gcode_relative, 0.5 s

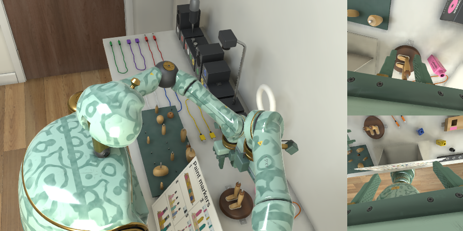R 412 -131 455, 0 0 -100, 0 -100 0, 110. L 520 134 148, 1 0 -100, 100 -8 1, 35. Base. Camera 0 -619 1322, 26 64 -72, 94 -33 4

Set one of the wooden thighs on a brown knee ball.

T2 G91 G1 X-29.3 Y115.4 Z-5.5 A0.0 B0.3 C0.0 S35.4
